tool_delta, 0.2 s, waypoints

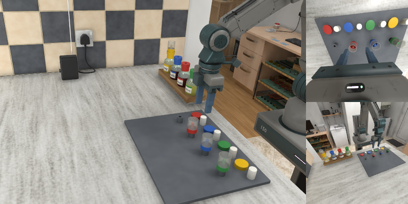R 191 453 844, -1 100 1, 33 1 -94, 53. Camera 603, 3 47 88, 100 -6 0

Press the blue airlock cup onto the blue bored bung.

R490549519500500500500
